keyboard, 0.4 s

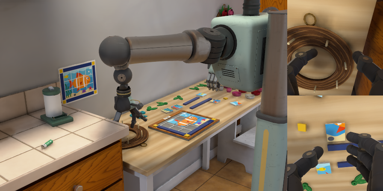R 407 594 1905, -1 100 0, -67 -1 -74, 39, tips 0 -30 144, 23 27 146, 0 27 146, -23 28 147. L -93 589 1334, 1 100 2, -67 2 -74, 60, tips 0 39 145, 23 -101 131, 0 -38 147, -23 -102 129. Base. Camera 1410, -1 32 95, 100 3 0

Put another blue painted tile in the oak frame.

R> a1 f17 s1 e1 L> x1
